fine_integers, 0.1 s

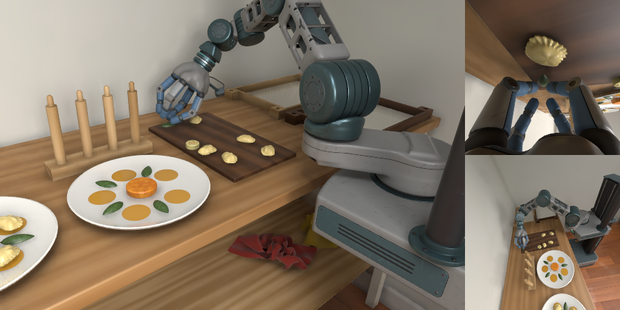R 678 155 47, 17 60 -78, -53 72 45, 29, tips 0 -24 157, 24 0 157, 0 24 157, -24 0 158. Base. Camera -176 720 435, 64 -62 -45, -68 -73 4
67763,15544,4685,-6737,25994,8174,2853,0,-2397,15732,2352,0,15733,0,2356,15717,-2371,0,15751,0,0,0

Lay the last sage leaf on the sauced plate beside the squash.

67706,15544,4060,-6720,26017,8125,2860,0,-2445,15731,2343,0,15737,0,2346,15721,-2315,0,15753,10,0,0
